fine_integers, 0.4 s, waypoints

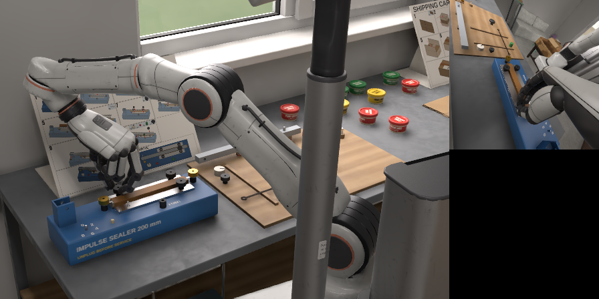R 560 284 104, 1 -1 -100, -64 -77 0, 13, tips 21 49 176, 34 83 178, 9 85 178, -14 61 79, -31 60 72. Base. Camera -729 631 887, 80 -39 -47, -43 -90 1
55997,28353,10385,29485,-10689,189,1349,2086,4899,17590,3370,8302,17789,863,8454,17772,-1418,6090,7927,-3111,5981,7191,0,0,0

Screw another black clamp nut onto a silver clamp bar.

56051,28299,10301,24232,-19995,-63,2,2485,6088,17258,3219,7582,17562,860,7919,17541,-1438,6128,7882,-3038,5947,7236,14,7,1
